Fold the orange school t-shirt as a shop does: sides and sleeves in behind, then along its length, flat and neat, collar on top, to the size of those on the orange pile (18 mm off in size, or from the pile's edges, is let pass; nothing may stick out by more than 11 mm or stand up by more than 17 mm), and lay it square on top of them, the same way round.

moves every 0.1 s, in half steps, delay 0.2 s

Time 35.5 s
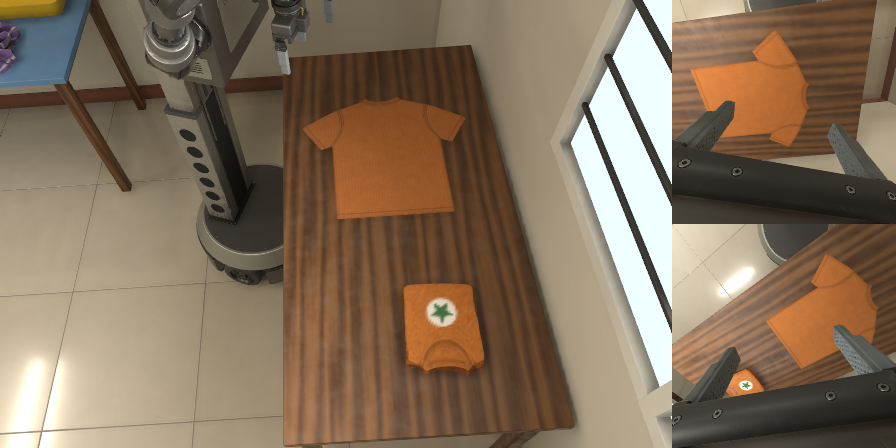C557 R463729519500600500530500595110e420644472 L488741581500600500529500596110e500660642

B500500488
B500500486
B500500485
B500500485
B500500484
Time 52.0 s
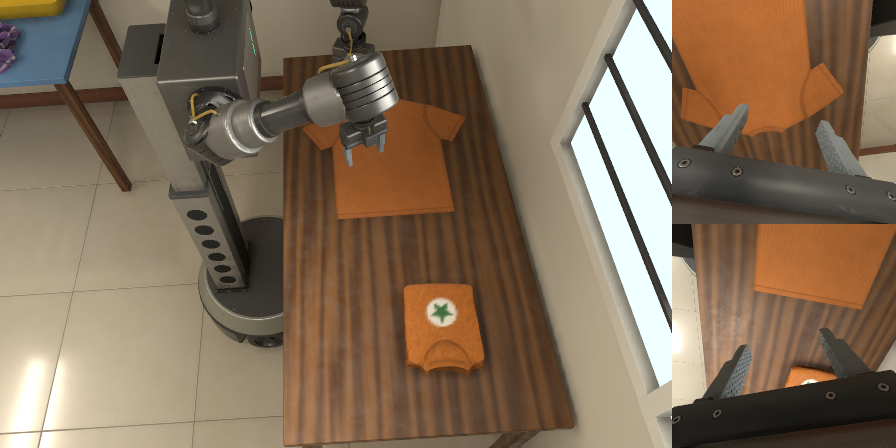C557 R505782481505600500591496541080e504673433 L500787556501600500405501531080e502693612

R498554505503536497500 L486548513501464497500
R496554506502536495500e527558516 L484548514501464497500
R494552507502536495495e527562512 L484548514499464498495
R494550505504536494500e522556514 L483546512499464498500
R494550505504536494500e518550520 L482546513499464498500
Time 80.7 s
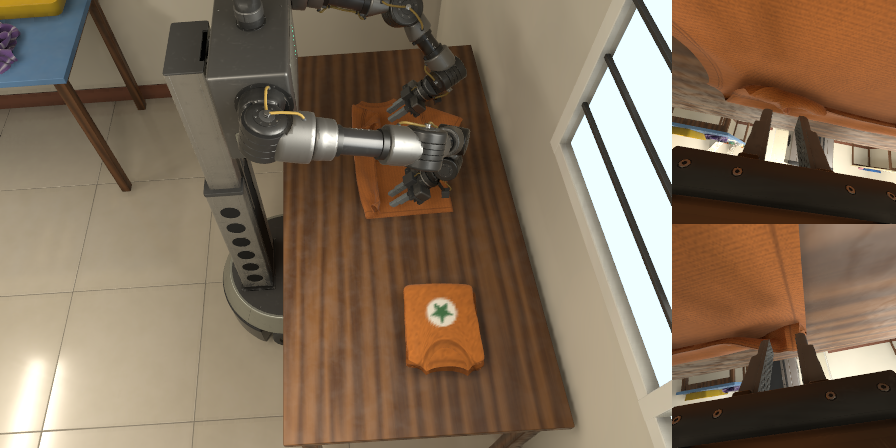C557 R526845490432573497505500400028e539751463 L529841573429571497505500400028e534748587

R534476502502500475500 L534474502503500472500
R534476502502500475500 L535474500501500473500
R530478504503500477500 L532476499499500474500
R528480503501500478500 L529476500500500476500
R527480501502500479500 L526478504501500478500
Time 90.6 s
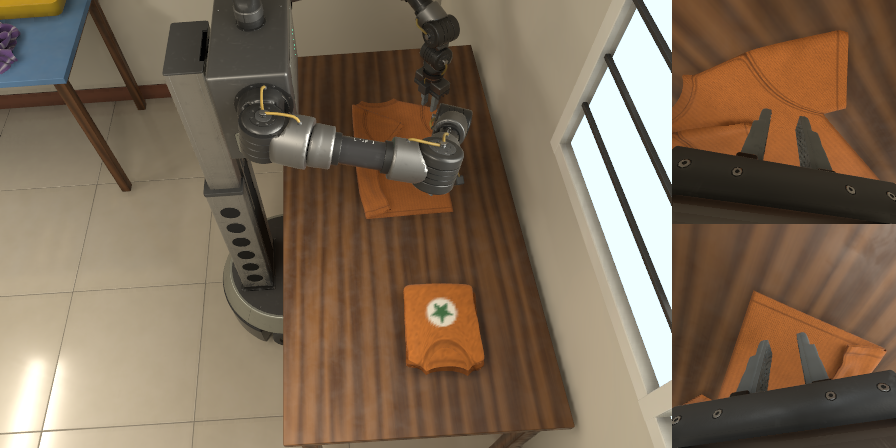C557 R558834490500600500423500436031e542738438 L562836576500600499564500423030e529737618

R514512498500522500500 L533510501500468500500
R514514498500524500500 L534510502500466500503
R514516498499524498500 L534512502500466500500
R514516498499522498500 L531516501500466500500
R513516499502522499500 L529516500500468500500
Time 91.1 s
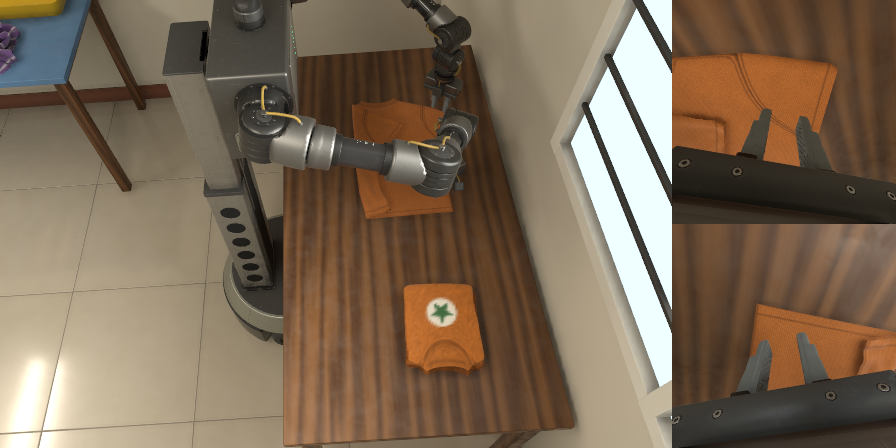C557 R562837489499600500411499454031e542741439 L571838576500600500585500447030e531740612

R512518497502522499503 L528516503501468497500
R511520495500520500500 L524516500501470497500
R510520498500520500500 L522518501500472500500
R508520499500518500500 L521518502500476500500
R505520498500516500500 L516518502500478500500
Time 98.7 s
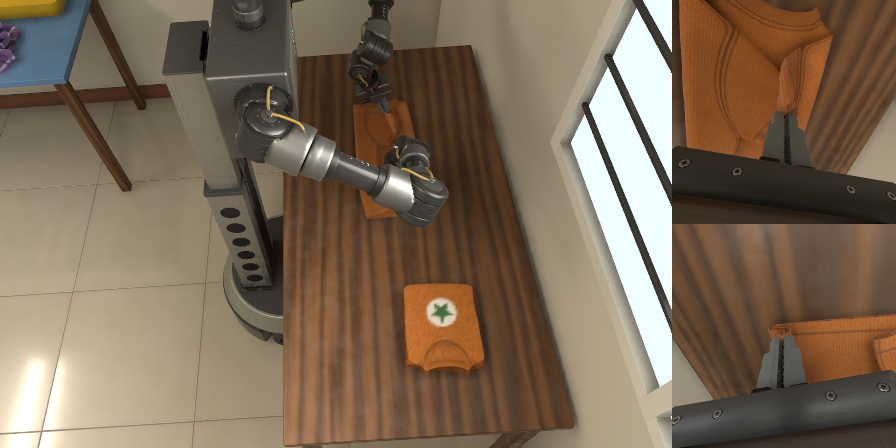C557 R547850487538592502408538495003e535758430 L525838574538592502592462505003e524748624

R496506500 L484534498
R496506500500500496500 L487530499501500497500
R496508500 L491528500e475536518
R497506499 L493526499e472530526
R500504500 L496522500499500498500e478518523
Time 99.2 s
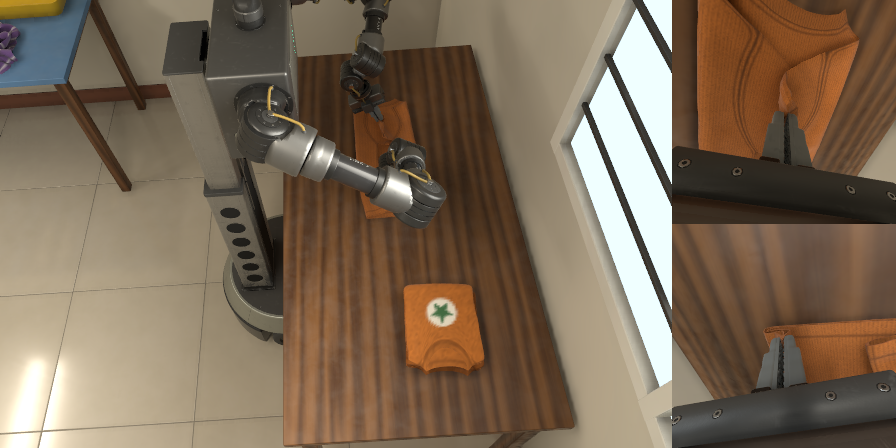C557 R546852487541591502409541495003e534760431 L520847574541591503591459505003e520758624

R500502500 L497512499e490508513
hold
R500500500
hold
hold
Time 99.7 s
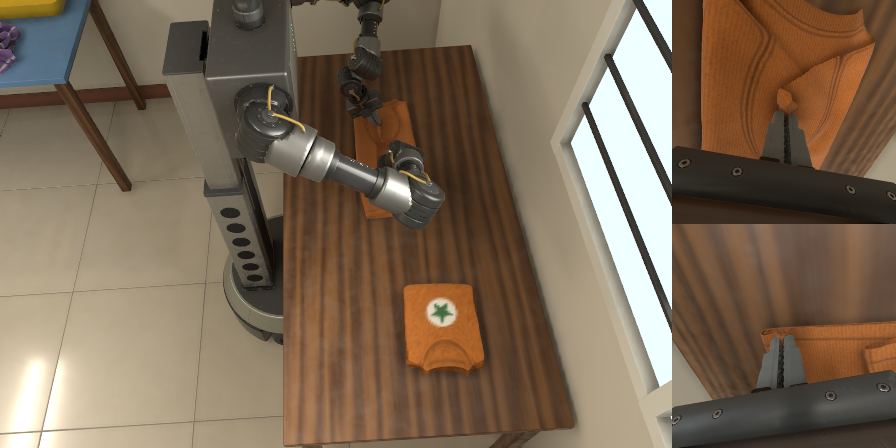C557 R545853487542591502409542496003e533761431 L519851574542591502590458505003e515762627

hold
hold
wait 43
R500500500500500500515 L498500501500500500515
hold
R497500499
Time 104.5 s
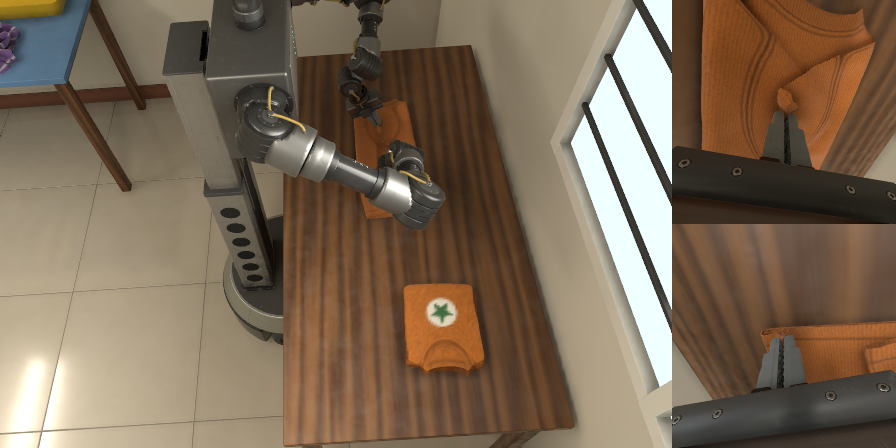C557 R545853487542591502409542496003e533761431 L519851574542591502590458505003e515762627

hold
hold
hold
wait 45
R498498501501500506500 L496500500499500507500
R491498500500500515500 L491500500498500516500
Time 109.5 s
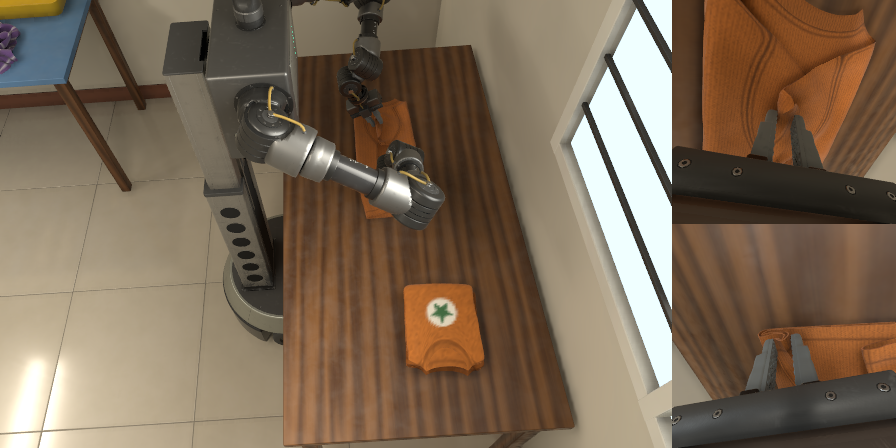C557 R545853487542591502409542496018e533761431 L519851574542591502590458505018e515762627

R491500500498500521500 L491500500498500521500
R491504500498500521500 L491502500498500521500
R491504500499500518500 L491504500500500520500
R489502500499500518500 L489504500499500518500
R488502499498500516500 L487502499498500516500
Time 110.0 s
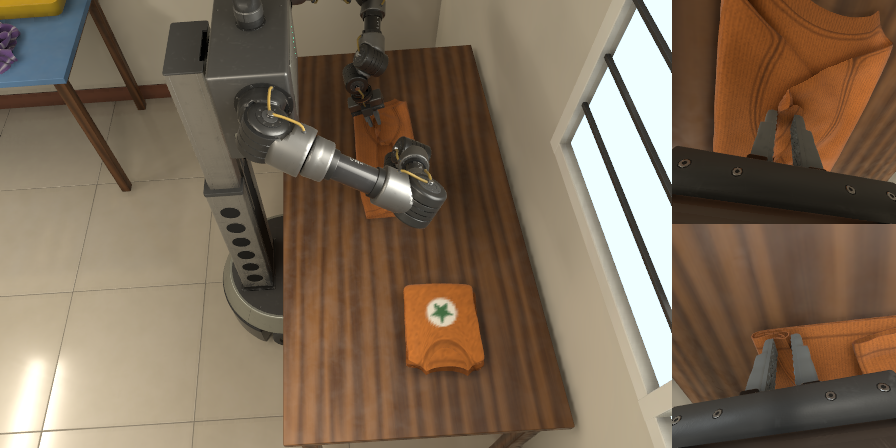C557 R543853487528596501404528495018e534759431 L517852574528596501596472505018e516759628

R488502499498500516500 L487502499500500515500
R489502500500500515500 L484502498499500513500
R488502499499500513500 L484502498499500513500
R486502498499500512500 L482504499499500513500
R485500500500498511500 L479502498499500512500
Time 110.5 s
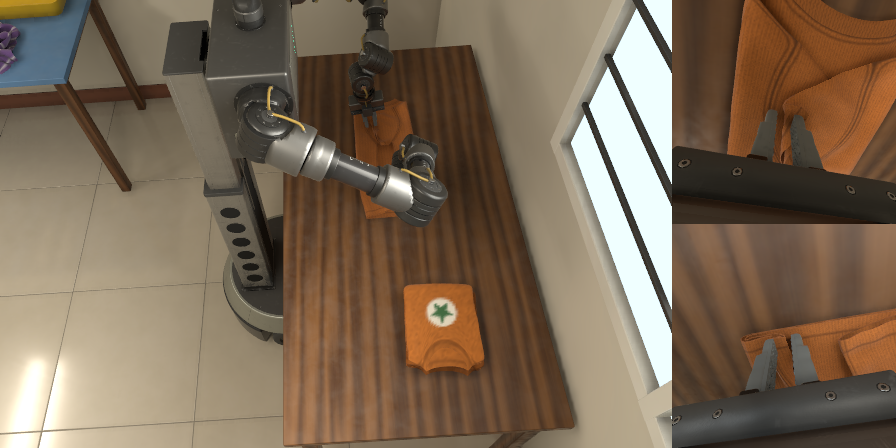C557 R540854487515599501401515495018e534758431 L514852574516599501599484505018e517758628

R485500500500500511500 L476502500498500510500
R482502499500500509500 L476502500500500509500
R482502499499500507500 L475502498500500509500
R481500497499500507500 L474500496501500506500
R479500498499500507500e503496501 L473500499501500506500
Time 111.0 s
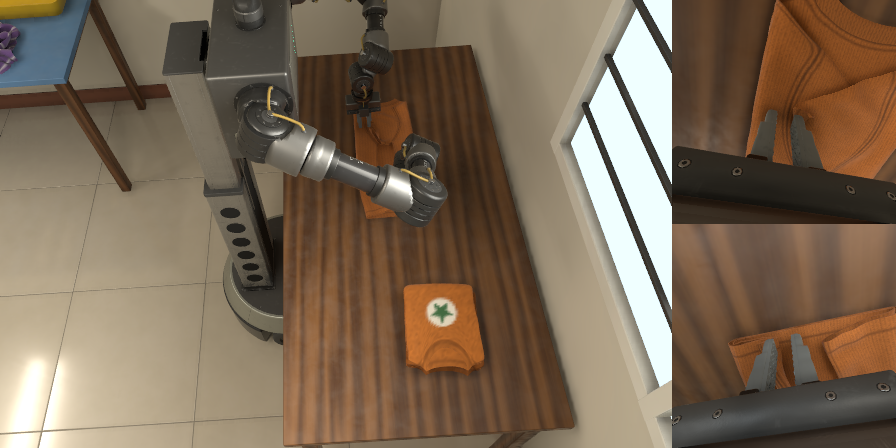C557 R536854487505600500400505495018e534759431 L507853574504600500600496505018e517758629

R479500498500500504500 L471500500501500506500
R480492500499498503500 L476492500500502504500e505496496
R484482498501496502500 L482482499498504501500e506488495
R487470499501492502500 L488472499500508500500
R488464499500490500500 L490466498500512500500
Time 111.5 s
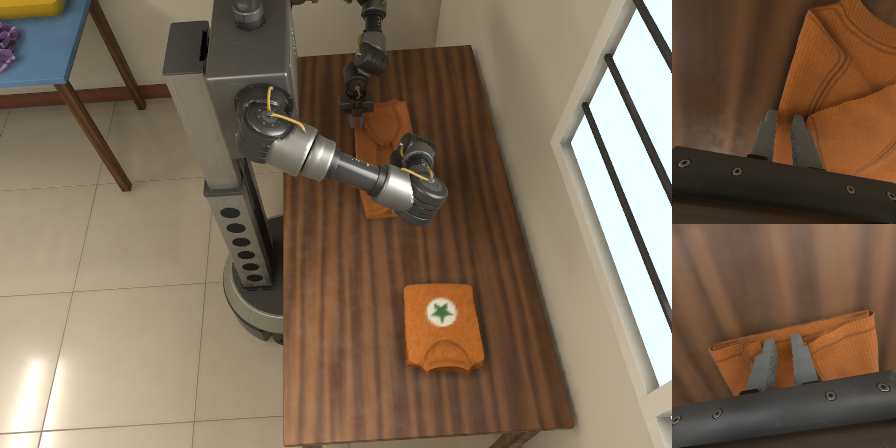C557 R531853486500600500400500494018e535758431 L501852573500600500600500504018e517759628

R491460500500486500500e513466505 L495462498500514500500
R494456501500482500500e519450509 L496458500500516500500
R494456501500482500500e519450507 L498458501500518500500
R494458501500482500500e513460505 L500460500500518500500e521462488
R496462500498482501500e511460506 L500464500501518502500e525454482
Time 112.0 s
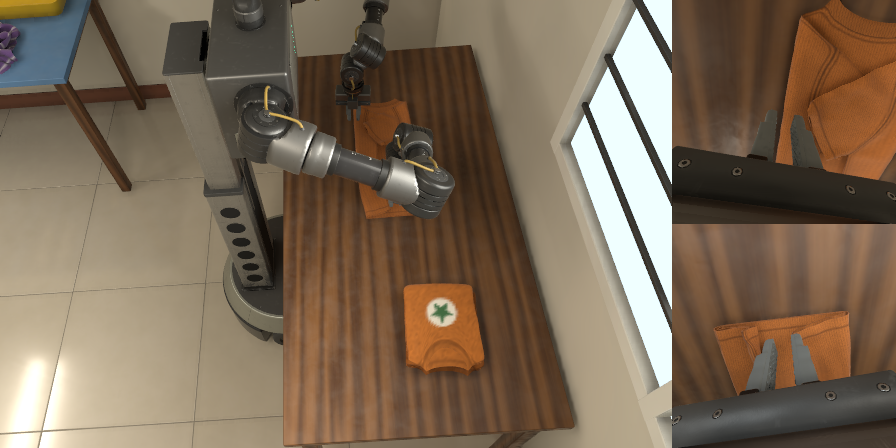C557 R528843486500600500402500481018e538750431 L499842573500600500600500492018e520753626

R496466500499484503500e514452511 L502468499501516502500e520456482
R497478499500490500500e510464508 L502480499500510500500e510474489
R500490500500496500500e503484503
Re501496502 L498498501
hold
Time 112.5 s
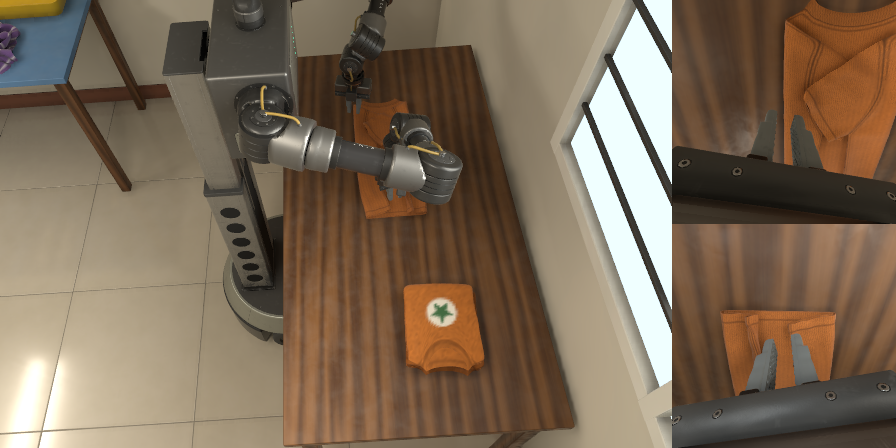C557 R527835486500600500405500469018e541739433 L499835573500600500598500480018e525743623

hold
B500500493
B500500480
B500500470
L501500497 B500500471
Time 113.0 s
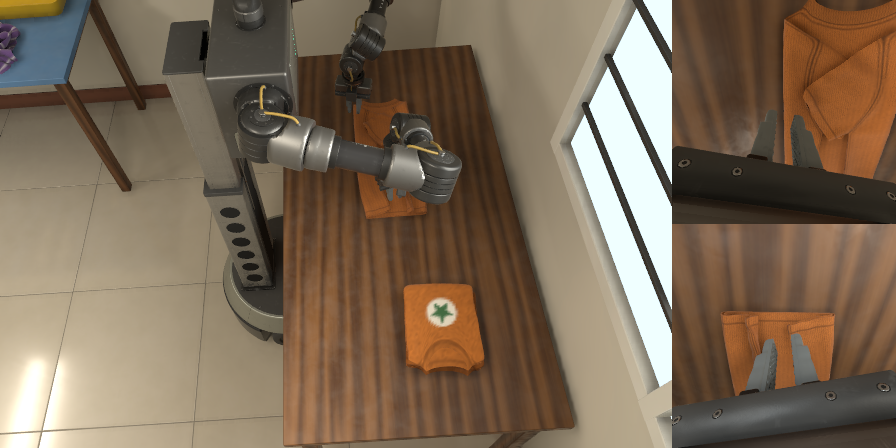C557 R527834485500600500404500471018e541739433 L500834572500600500598500478018e526743623

B500500483
hold
hold
R508500507500492500495 L500500496500506500500 B500500500
R516502506500484500491 L502498484500510500500
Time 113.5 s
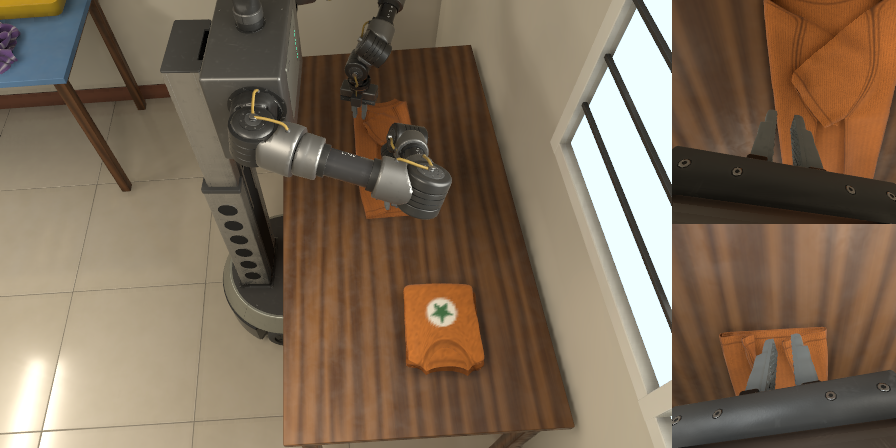C557 R525835478500600500403500477018e534739424 L504834567500600500596500472018e534743615

R522502505500480500500 L503498477499512498500
R525504506500478500495 L502498479501512497503
R526504510500474500500 L501498482501512497500
R525506513500470500495 L501498482500512500500
R525506511500470500500 L501498482500512500500
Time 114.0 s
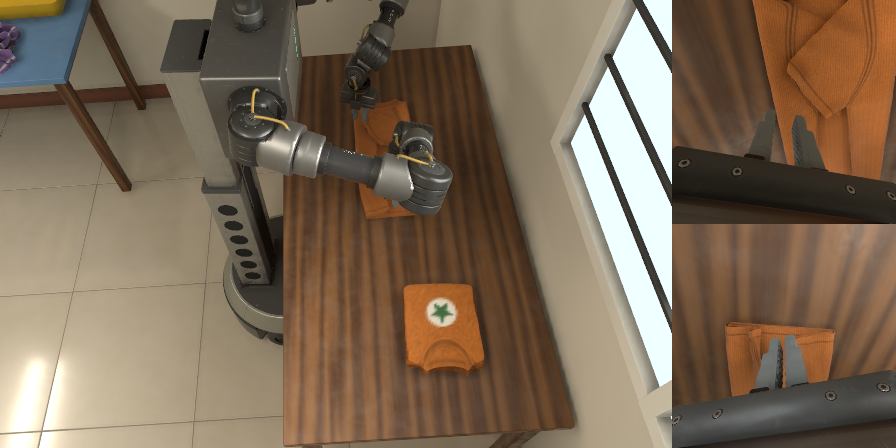C557 R530835480500600500408500462006e535738426 L504834563501600500593499462021e536743610

R526508510500470500500 L500498480499512498500
R528510509500466500500 L501498478499512498500e510492469
R526512510501464497500 L502500479502512499503e513490466
R526514510501464497500 L502500479502514499500e512492468
R525516511500466500500 L501500478499512498500
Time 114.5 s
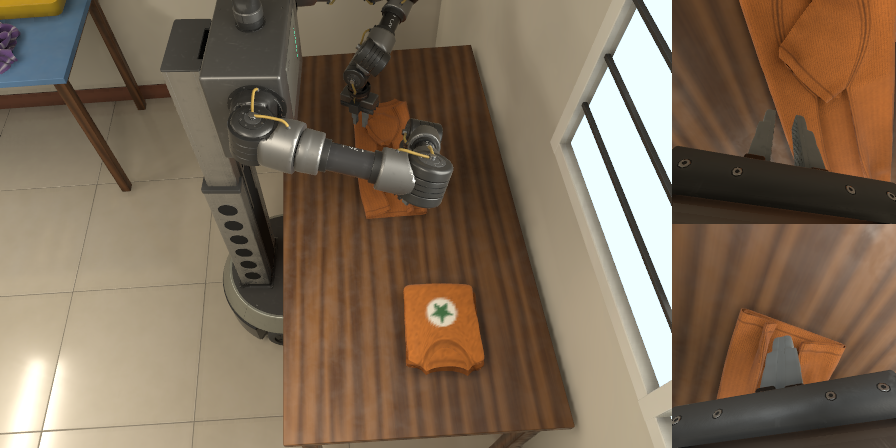C557 R537838483499600500423499436000e536738430 L504834558502600500588498452021e538743603

R522518510500466500500 L501498478499512498500
R519518509500464500500 L502498479500512500500
R516518506500464500500 L502500479502512499500
R516520506500464500500 L501500478501512497500
R514522507500468500500e503502521 L501500478499512498500e503494468
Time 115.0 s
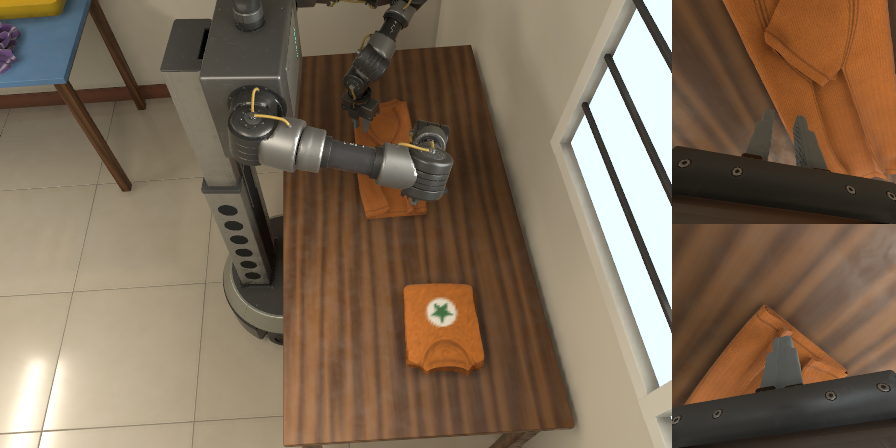C557 R543842485499600499449499414000e536739435 L505834552503600500582498443024e540742595

R511522506500470500500 L501500478499512498503e507486466
R509520505501470497500 L501500478501512497500e507492466
R506520504501472497500 L503498477502512499500e502498471
R505518502500474500500 L503498477502510499500e502500475
R503518503500476500500 L501500478499510498500e502498475
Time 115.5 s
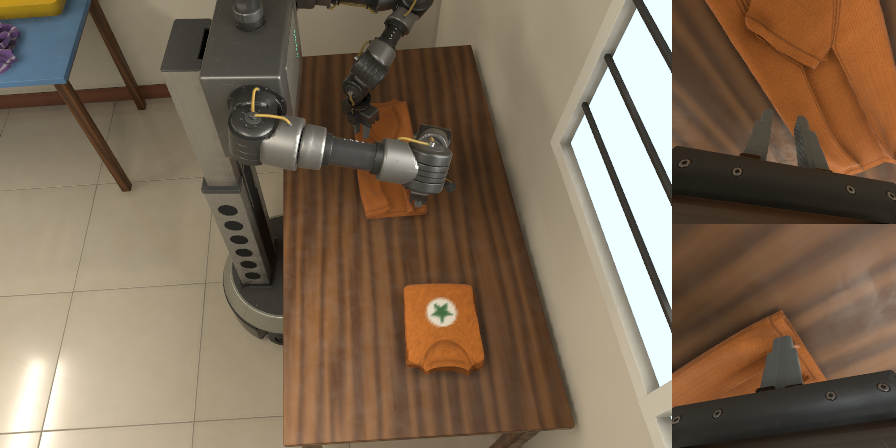C557 R546848487500600500476500403000e537740440 L505834546505600500575497434027e541740586

R503516503500478500500 L501500478499512498500
R501516502500482500500e496516502 L501500478502512499500
R500514500500484500500 L503500477502510499503
R497512499500486500500 L502500475499510498500
R497510499500488500500 L501502478499512498500
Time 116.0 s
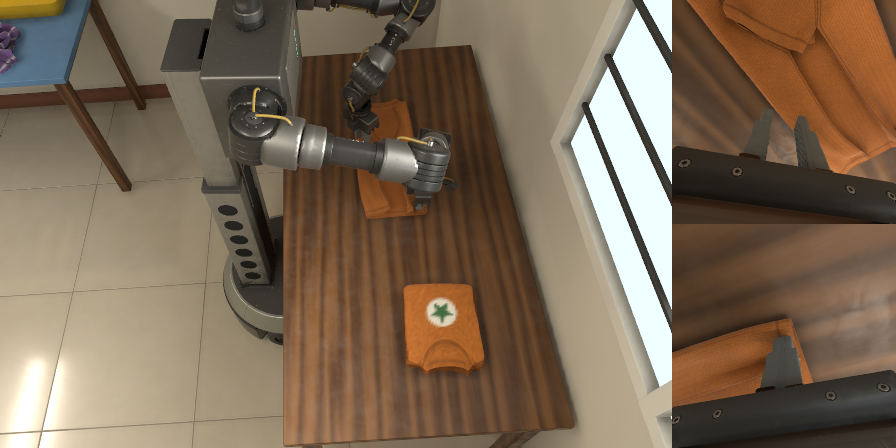C557 R547853487500600499496499400000e536743442 L506834540506600500567497426027e542740579

R497510499500490500500e497514497 L502502479501512497500
R491506500 L501500478502510499500e499494470
R484502498 L501500478502510499500e502486471
R479500498 L501502478501510497500e499490470
R478500499 L501502478499510498503
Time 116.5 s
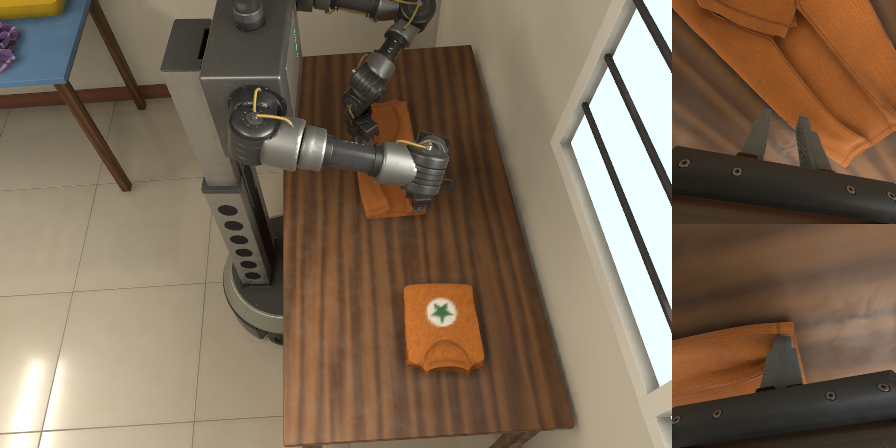C557 R546855487500600499505499400000e536745442 L506834534507600500559496420030e541740572

R478500501 L503500477499510498500
R478500501 L503500477502510499500
R479500498 L501502478502510499500
R479500498 L501502478501510497500
R479500498 L501502478499510498500
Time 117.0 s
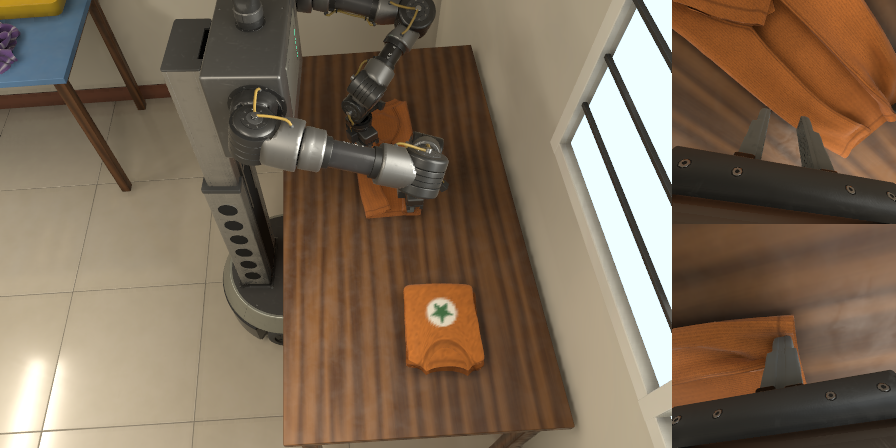C557 R540855487500600499505500400000e535746440 L507834528508600501552496414033e541738565

R479500498 L501502478500510500500
R480500500 L501502478502510499503
R480498500 L502502475501510497500
R487494499 L504506459501516497500
R493490499 L504508446503524497500
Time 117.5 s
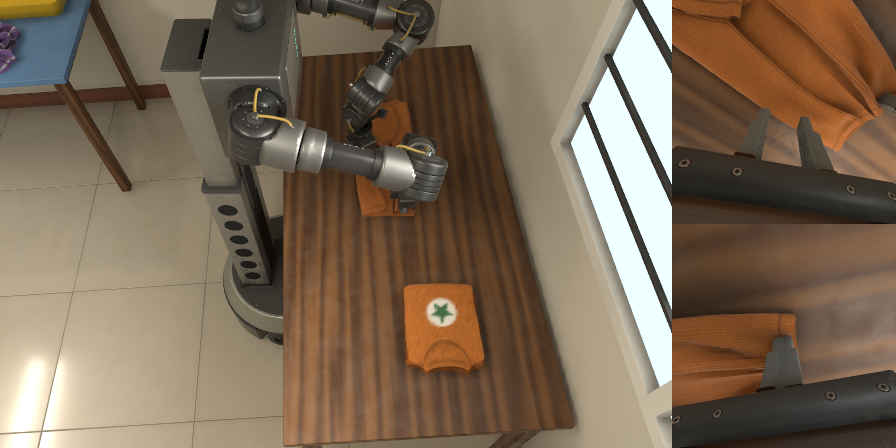C557 R535855487500600500505500400000e535747439 L507835522510600500543496410033e540739559

R498490501 L504506459
L502502484500506500500
hold
hold
hold
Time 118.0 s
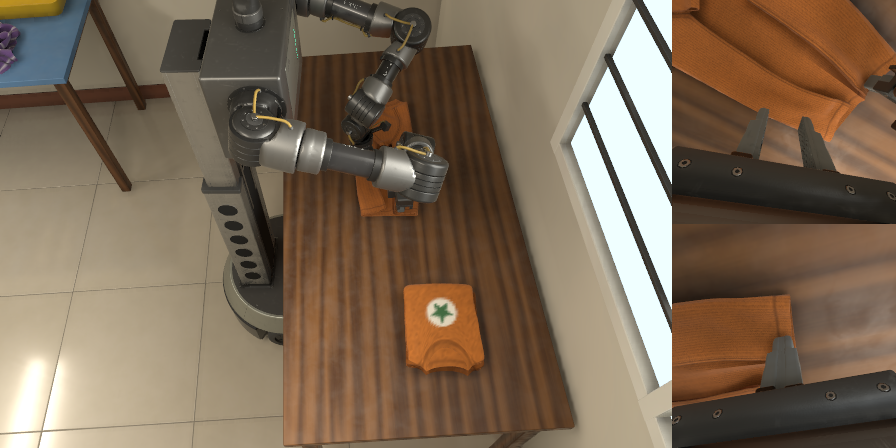C557 R533853486500600500505500400000e535746439 L508836513511599501532497405036e537740551

hold
R500492500 L501504473501510497500
R503484503500500500510 L503510448503520497500
R507480506501500502509 L504514441503522497500
R511480506499500503514 L504516446503520497503
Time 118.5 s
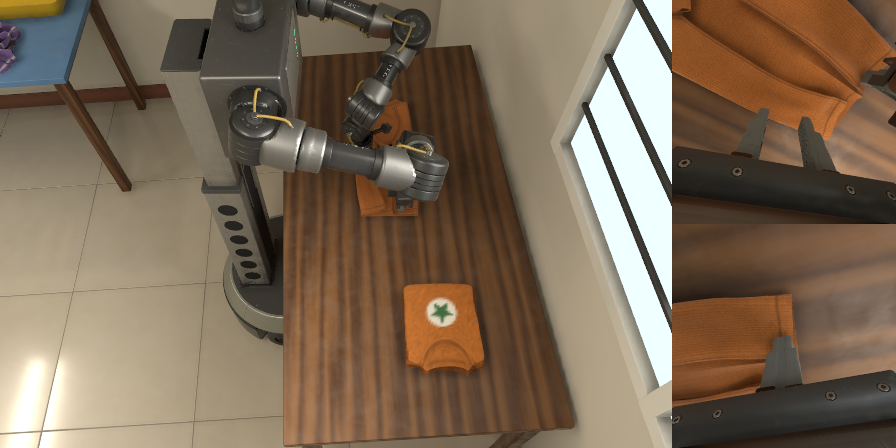C557 R533852487500600500505500400000e535746439 L508837509512599500527497404036e537740550

R519482507499500503500 L503516453503516497500
R524484509500500504513 L504516459501514497500
R528488509 L504518465501512497500
R533492509500500504507 L504518470501510497500e485528485
R533496509 L502516475
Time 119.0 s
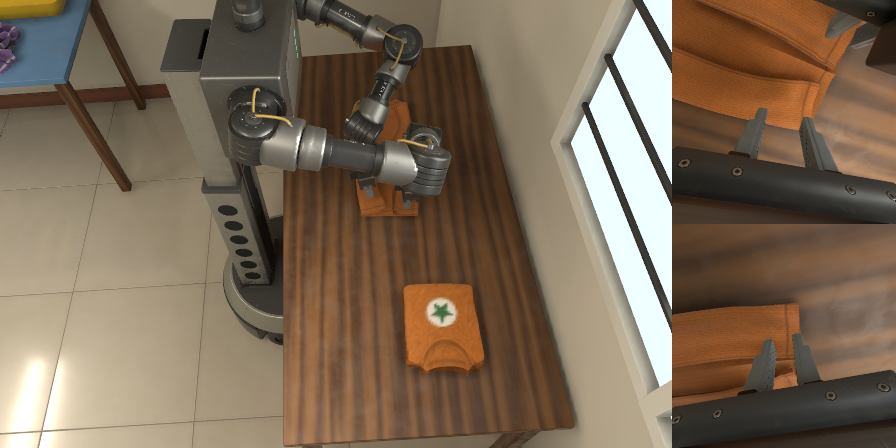C557 R538848489497600499505500400021e536742440 L509841496514599501511499401039e531742538

R533498509499500503507 L503516481500506500500
R530500508499498503500 L502516486499504498503
R527504506501500502507 L501514488499502498500
R523506503501500502500 L499512492e492516497
R519506503 L499510494e495518502
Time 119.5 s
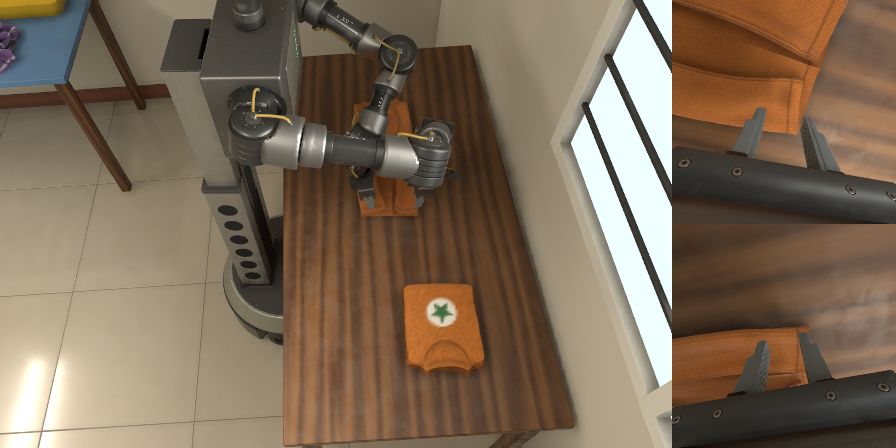C557 R546847491494600499505499400041e537741444 L510846491516599500506500400042e528747535

R510504502 Le496512502
R503502501 L500502500
hold
hold
R494502501 L499502503
R487504501499500503500 L496504506501502497500
